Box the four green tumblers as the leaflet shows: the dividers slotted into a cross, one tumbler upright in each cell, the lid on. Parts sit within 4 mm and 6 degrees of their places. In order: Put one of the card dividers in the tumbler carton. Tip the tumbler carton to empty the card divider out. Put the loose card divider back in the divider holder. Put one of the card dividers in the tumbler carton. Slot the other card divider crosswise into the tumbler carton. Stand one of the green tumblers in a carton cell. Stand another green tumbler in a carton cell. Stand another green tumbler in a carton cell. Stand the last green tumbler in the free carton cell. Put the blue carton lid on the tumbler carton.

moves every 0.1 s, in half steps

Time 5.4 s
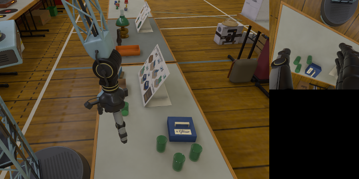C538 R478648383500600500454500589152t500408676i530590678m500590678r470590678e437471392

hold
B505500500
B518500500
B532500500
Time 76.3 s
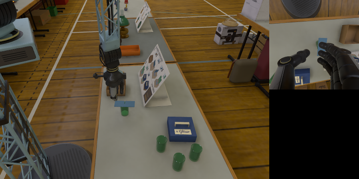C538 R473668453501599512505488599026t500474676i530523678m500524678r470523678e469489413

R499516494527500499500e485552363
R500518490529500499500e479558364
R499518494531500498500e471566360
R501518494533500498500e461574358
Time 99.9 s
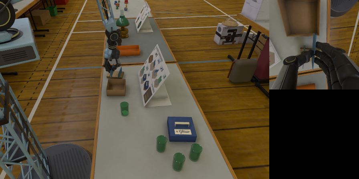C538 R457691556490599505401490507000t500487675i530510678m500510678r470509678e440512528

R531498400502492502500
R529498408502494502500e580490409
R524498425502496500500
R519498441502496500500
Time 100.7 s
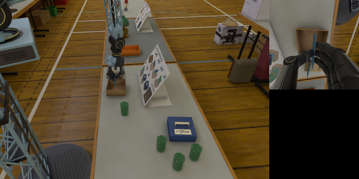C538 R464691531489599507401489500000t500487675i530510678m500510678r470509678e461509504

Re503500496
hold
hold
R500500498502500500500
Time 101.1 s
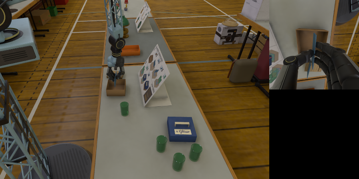C538 R464691531488599506401488500000t500487675i530510678m500510678r470509678e461509503

hold
hold
R500508500500496502500
R502516500501494504500
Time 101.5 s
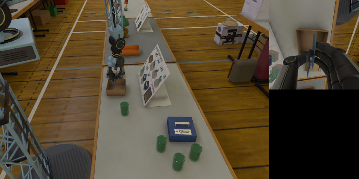C538 R464691531488599507401488499000t500487675i530510678m500510678r470509678e463510502

R502522498
R503522496
R501516496498500500500
R500510500494500501500
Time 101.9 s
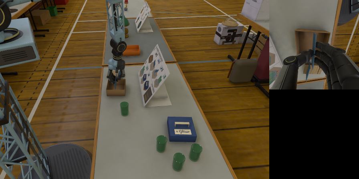C538 R465696530486599507401486497000t500487675i530510678m500510678r470509678e465515501

R500510502490500500500
R499516504490500500500
R499526504
R500538502
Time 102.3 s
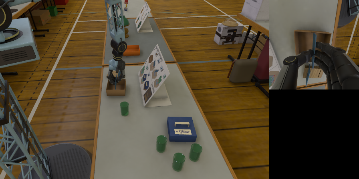C538 R464699531486599501401486498000t500487675i530510678m500510678r470509678e461518508

R502546500
R500546500
R500536500
R498522498
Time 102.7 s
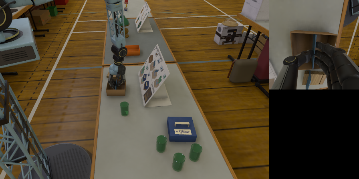C538 R465709531485599501401485498000t500487675i530510678m500510678r470509678e463527509

R500510500
hold
R500502500
hold
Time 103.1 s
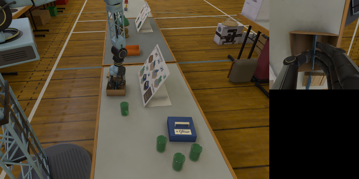C538 R465710531486599501401486498000t500488675i530510678m500510678r470509678e463528509

Rt500505498m500498500r500497499
Rt500502500i500499500m500499500r500499500
Rt500499500i500501500m500501500r500501500
hold
Rt500499500i500501500m500501500r500501500
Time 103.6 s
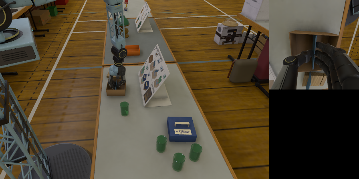C538 R465710531486599501401486498001t500486676i530512678m500511678r470510678e463528509

Rt500499500i500501500m500501500r500501500
Rt500497500i500503500m500503500r500503500
Rt500493500i500505500m500506500r500507500
Rt500494500
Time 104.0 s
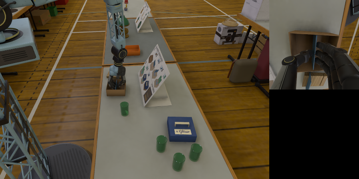C538 R465710531486599501401486498009t500482676i530515678m500514678r470514678e463528509

Rt500497500
Rt500499500i500502500m500502500
hold
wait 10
R500486500t500496500i500503500m500504500r500504500
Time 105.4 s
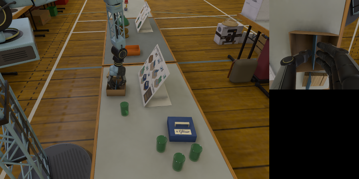C538 R465710531486599501401486498014t500480676i530517678m500517678r470517678e463528509

R500472502t500494500i500506500m500506500r500507500
R499454516498504500500r500506500
R500444535498508498500
R502458567498510498500
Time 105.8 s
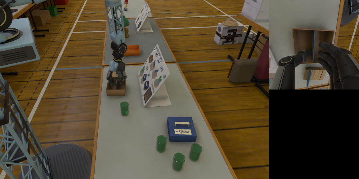C538 R465701534487599501401487501024t500475676i530523678m500523678r470523678e460520511

R505480593498510500500m500501500e456496553
R507492605498510500500e452512560
R507492605500510498500e453514556
R506492599500510498500
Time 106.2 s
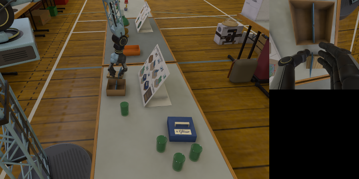C538 R466698555488599501401488508026t500475676i530523678m500524678r470524678e450521522

R506492589500510498500
R504494574500508498500
R503494560500506498500
R503496539
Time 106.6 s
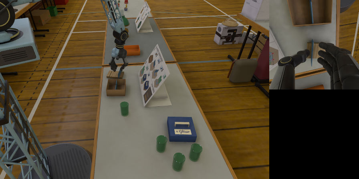C538 R467697570488599501402488514026t500475676i530523678m500524678r470524678e443524530

R502498523500502498500
R502500509
hold
hold
